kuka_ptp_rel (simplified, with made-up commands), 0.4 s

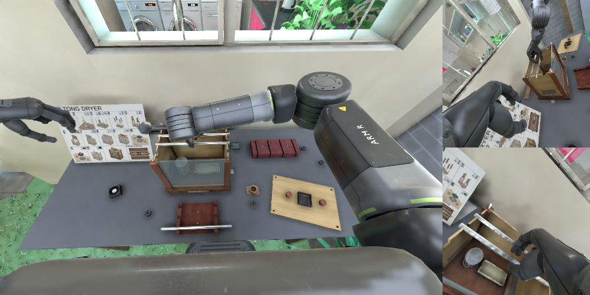R joints 88 3 -99 99 49 -88 99, 431 94 255, 0 -2 -100, 100 1 0, 21, tips 15 29 125, 23 65 125, 7 64 126, -10 40 66, -21 39 60. L joints 93 94 -87 94 131 -68 -61, 379 449 372, 12 -17 -98, -56 80 -20, 40, tips 15 -19 124, 24 -74 126, 6 -74 125, -10 -40 66, -22 -39 60. Torso joints 373. Base. Head -2 54. Camera 66 1 715, 59 -2 -81, -3 -100 0

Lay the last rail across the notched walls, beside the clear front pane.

R: PTP_REL {A1 5.33, A2 0.49, A3 5.74, A4 1.11, A5 6.18, A6 -4.10, A7 -3.03}
R: GRIP(21.0)
L: PTP_REL {A1 -0.09, A2 0.00, A3 -0.11, A4 -0.01, A5 0.05, A6 0.13, A7 -0.14}
SET_torso({t1 1.0})
